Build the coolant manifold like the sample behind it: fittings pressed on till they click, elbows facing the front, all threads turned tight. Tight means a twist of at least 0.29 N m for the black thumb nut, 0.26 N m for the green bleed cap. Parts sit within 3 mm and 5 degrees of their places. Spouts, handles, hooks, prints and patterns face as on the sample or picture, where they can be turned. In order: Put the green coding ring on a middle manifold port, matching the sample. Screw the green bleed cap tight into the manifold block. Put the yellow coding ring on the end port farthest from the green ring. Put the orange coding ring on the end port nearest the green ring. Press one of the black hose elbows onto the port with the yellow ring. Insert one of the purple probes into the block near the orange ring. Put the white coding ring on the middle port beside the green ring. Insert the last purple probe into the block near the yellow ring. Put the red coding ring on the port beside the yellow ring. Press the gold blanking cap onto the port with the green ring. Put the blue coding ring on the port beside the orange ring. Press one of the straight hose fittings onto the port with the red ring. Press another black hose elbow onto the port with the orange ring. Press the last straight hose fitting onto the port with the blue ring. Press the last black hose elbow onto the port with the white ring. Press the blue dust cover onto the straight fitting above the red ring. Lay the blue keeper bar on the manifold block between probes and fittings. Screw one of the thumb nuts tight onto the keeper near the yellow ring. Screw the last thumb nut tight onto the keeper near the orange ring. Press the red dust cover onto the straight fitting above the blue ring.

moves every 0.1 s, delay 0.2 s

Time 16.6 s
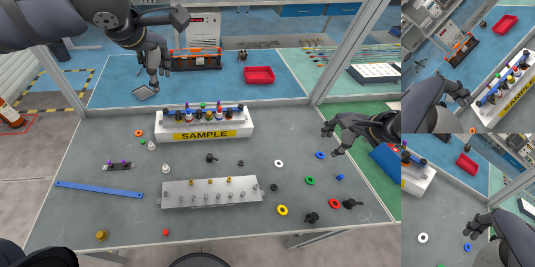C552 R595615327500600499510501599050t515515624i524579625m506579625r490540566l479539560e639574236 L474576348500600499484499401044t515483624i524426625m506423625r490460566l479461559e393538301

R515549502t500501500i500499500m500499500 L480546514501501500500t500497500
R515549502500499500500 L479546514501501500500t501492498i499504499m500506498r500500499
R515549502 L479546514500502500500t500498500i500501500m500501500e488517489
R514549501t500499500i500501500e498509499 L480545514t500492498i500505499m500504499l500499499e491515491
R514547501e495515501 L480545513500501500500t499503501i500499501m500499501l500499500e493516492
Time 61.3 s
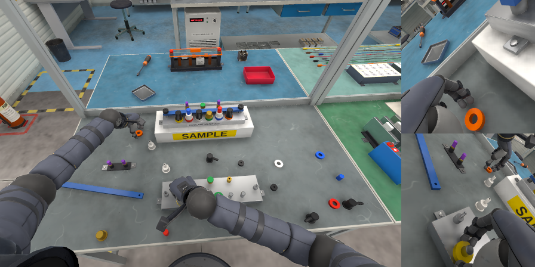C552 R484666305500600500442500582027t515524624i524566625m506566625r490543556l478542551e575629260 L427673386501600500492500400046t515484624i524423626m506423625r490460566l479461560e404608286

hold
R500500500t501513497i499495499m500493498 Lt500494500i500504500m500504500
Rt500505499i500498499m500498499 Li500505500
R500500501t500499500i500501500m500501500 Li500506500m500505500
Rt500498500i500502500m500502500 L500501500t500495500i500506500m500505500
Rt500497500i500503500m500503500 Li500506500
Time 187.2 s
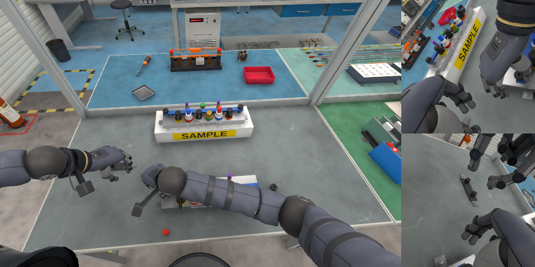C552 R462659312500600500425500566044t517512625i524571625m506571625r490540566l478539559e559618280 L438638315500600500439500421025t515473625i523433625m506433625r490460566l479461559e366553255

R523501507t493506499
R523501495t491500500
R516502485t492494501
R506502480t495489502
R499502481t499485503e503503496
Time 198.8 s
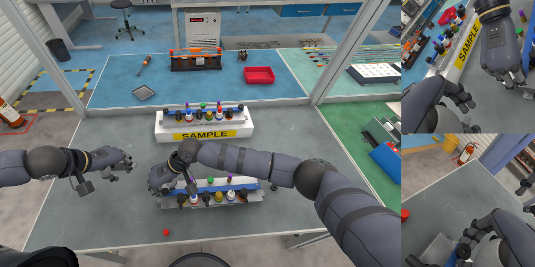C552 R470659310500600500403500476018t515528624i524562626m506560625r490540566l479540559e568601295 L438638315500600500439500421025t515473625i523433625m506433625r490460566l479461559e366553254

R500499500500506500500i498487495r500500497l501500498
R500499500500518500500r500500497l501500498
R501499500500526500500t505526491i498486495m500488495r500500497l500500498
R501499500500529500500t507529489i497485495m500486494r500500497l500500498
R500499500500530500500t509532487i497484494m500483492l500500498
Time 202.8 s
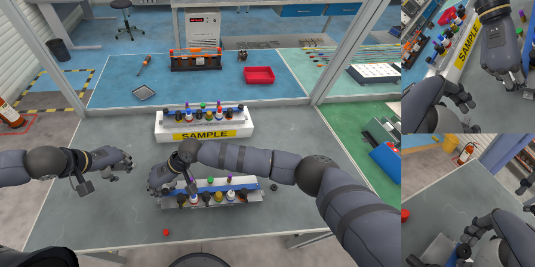C552 R470659310500600500403500476023t515527624i524565625m507565625r490540566l478540559e568599296 L438638315500600500439500421025t515473625i523433625m506433625r490460566l479461559e366552254

Ri499500500m500498500
Rt501512497i499495498m499496498r500500499
Rt503525492i498490496m499491495r500500497l501500498
Rt503530490i498486495m499488494
Rt504527490r500500497l501500497
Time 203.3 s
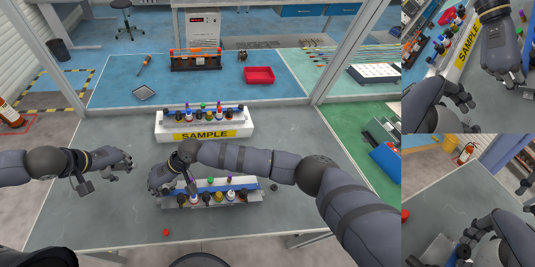C552 R470659310500600500403500476019t514528624i523562625m506561625r490540565l478540559e568599296 L438638315500600500439500421025t515473625i523433625m506433625r490460566l479461559e366552254

R500499500500505500500t504527490i498485495m500487494r500500497
R500500500500517500500l500500498
R500500500500526500500r500500497l500500498
R501500500501530500500t506530488i497485494m498486493l500500498
R501500500501530500500t509532487m498484492r500500497l500501498
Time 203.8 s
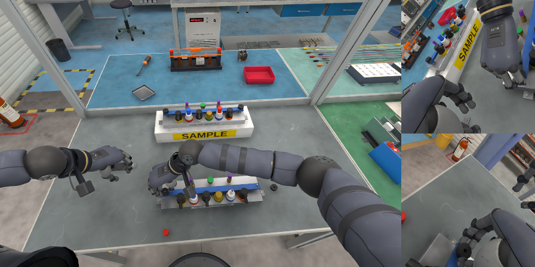C552 R470659310500600500400500493016t512530624i524560625m507561625r491540561l479540555e571601294 L438638315500600500439500421025t515473625i523433625m506433625r490460566l479461559e366552254

R501500501500530500500t512531487l500501498
R501499502500531500500t515531487m498482491r499501498l500501498
R501499502500531500500
R501499503500525500500t517531487m498480490l500501498
R501499504501513499500t520530488r500502499
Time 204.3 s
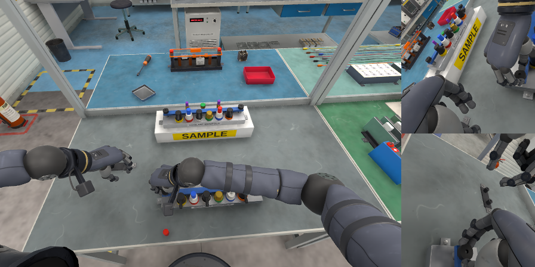C552 R470659309500600499412500547014t505532623i525558624m506563625r490540557l479541552e571612286 L438638315500600500439500421025t515473625i523433625m506433625r490460566l479461559e366553254

R502499504501505499500t523530488
hold
Rt525531486r500501499
R502499503500506499500
R502499503500518499500
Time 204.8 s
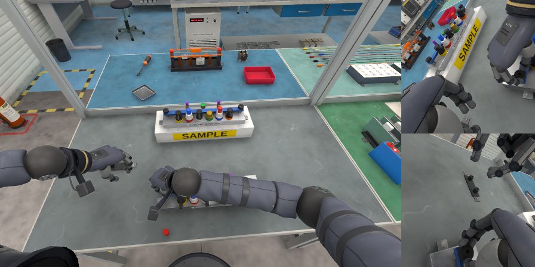C552 R470659309500600500421500561012t503532622i525556624m508563625r490542556l478542551e570614283 L438638315500600500439500421025t515473625i523433625m506433625r490460566l479461559e366552254

R502499503500528500500
R502499503501531500500t525531486i496488495m497479490
R502499503501526499500
R503499503500514499500
R503499503500505499500m504483492
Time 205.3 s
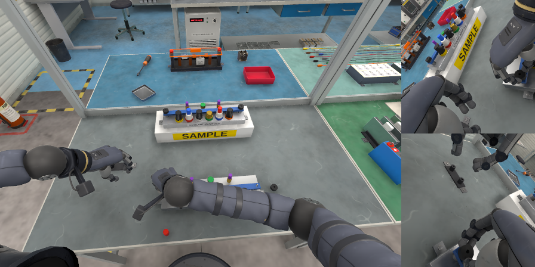C552 R470660309499600500449499586011t504533622i525556624m503562625r490543556l478542550e563621276 L438638315500600500439500421025t515473625i523433625m506433625r490460566l479461559e366552254

hold
hold
R503499502t515518495i498493497m499489495 Lt500502500i500498500m500498500
R502498502t501501500i499499500m497497499
Rt500498500i499501500m497500500 Lm500498500
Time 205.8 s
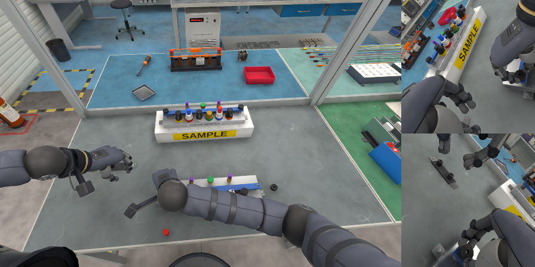C552 R470659310499600500455500589012t504533622i525556624m507562625r490543556l478542550e562622275 L438638315500600500439500421025t515473625i523433625m506433625r490460566l479461559e366553254

Rt501497500i499502500m498501500
Rt502496500i500504499m499503499
R504497503t504493501i501510500m499506499r500499502l500499501
R504489503t508491502i501516501m500511500r500499504l500499503
R506478504t509493502i499517501m502508500r500498507l501498506 L502501500500501500500
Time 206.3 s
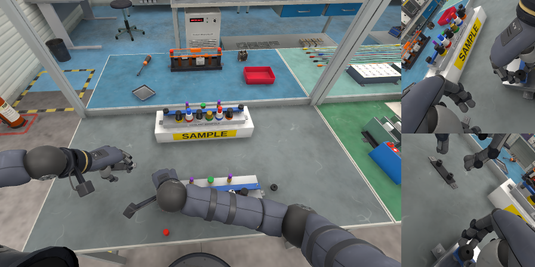C552 R470659309499600500456500590018t503529622i525558624m503566625r490543556l478542550e561622275 L438638315500600500439500421029t515475625i523431625m507431625r490460566l479461559e366553255

R517474502t508497501i498509501m503502500l500499504e513493509 L508505493500504500500
R532475502i498501501r500499503e527492508 L515510484500508499500
R543483502t503500500r500500502l500500502e538493501 L523515476501512499500
R549491504r500500502e544494495 L530518470501515500500
R551498505e547493490 L533520467500517500500
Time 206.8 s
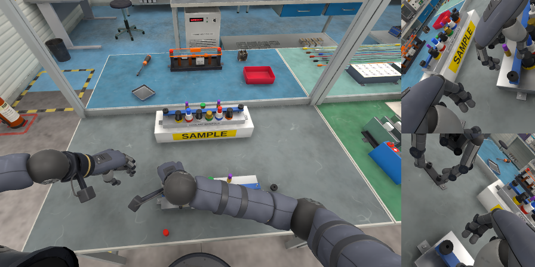C552 R480647311500600500456500590037t513521624i524574625m506572625r490540563l478540556e573618278 L443641311501600500432501426029t515475625i523431625m507431625r490460566l479461559e366557255

R551501505r500500502l500500502e548491487 L532521467500517499500
R550502504e548488484 L532522466501517499500
R550502504e546485481 L532522467501518499500
R551502504500501500500r500500501l501500501e545483479 L531521467500517499500
R551502504 L530519470500515499500
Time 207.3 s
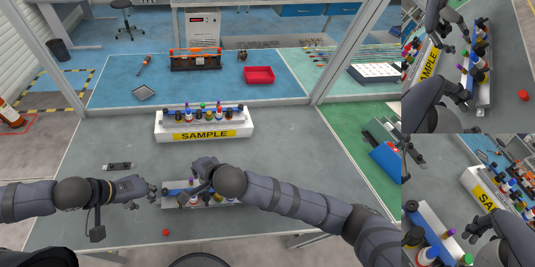C552 R508647314500600500456500590037t515521624i524573626m506572625r490540565l478540559e599612270 L460653293502600501413502452029t515475625i523431625m507431625r490460566l479461559e369577255

R551502505 L524515476500512499500
R551502505 L516510484500509499500e508516504
R551502505 L507505492500505500500e504506504
R550501505
R550503505
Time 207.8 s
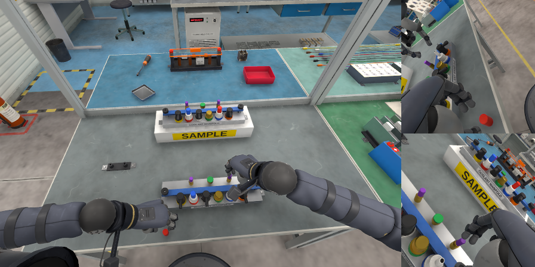C552 R533648316500600500457500590036t515521624i524573626m506572625r490540566l479540559e617603260 L473661280504600501404504473029t515475625i523431625m507431625r490460566l479461559e374589256

R550505505
R546508504
R540513503
R531520503 L500500500
R523525502
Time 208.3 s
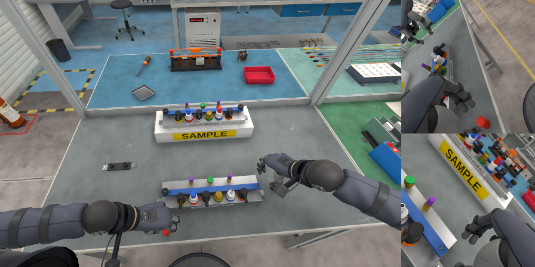C552 R563651320500600500457500590036t515521624i524573626m506572625r490540566l479540559e633587244 L473662280503600501404503474029t515475625i523431625m507431625r490460566l479461559e374590257

R514524501
R506521500
R501513500
hold
hold
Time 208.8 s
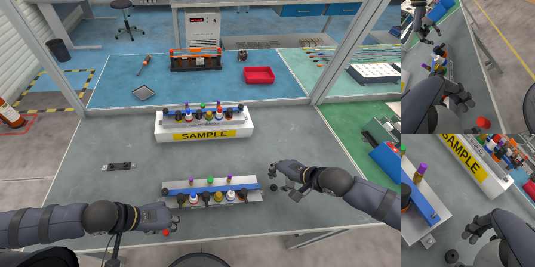C552 R572663320500600500457500590036t515521624i524573626m506572625r490540566l479540559e633588242 L473662280503600501404503474029t515475625i523431625m507431625r490460566l479461559e374590257

hold
hold
hold
R500499500
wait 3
R501507500
R501513500
